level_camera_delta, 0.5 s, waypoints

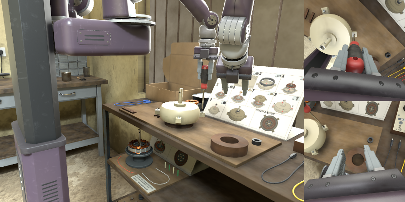R 268 131 703, 31 76 57, 89 -2 -46, 46. L 225 125 944, -1 100 -1, 90 0 -43, 32. Base. Camera 352, 0 24 97, 100 -1 0

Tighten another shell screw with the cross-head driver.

R501500500 L498498500500439500491 B500500500
